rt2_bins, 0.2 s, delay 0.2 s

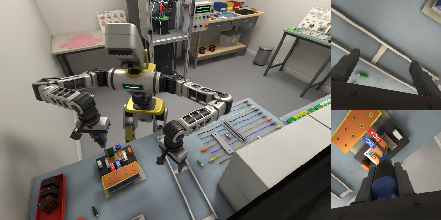R 432 -54 240, 0 0 -100, 10 -99 0, 29. L 450 260 167, 0 0 -100, -62 -79 0, 86. Base. Camera 795 281 807, -72 -10 -69, -15 99 0

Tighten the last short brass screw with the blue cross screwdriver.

0 128 128 128 128 127 48 254 128 128 128 128 128 128 56 128 128 128
